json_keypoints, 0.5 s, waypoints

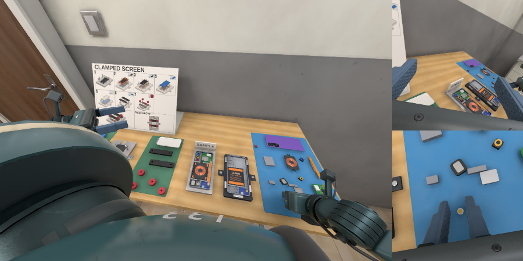R 428 -118 35, 51 23 -83, 40 -92 -1, 23. L 258 431 250, 87 -49 -7, -48 -86 17, 110. Base. Camera 98 45 513, 61 40 -68, 55 -84 0
{"right": {"points": [366.4, -145.6, 134.7, 419.1, -98.4, 35.4, 436.4, -137.8, 35.2]}, "left": {"points": [154.3, 489.7, 258.3, 227.5, 374.6, 260.8, 289.3, 486.8, 239.1]}, "base": [0.0, 0.0, 0.000]}

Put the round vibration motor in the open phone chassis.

{"right": {"points": [365.9, -145.3, 117.6, 419.8, -100.8, 18.3, 434.7, -134.7, 18.1]}, "left": {"points": [154.2, 489.7, 258.1, 227.5, 374.6, 260.6, 289.3, 486.9, 238.8]}, "base": [0.0, -0.1, 0.000]}
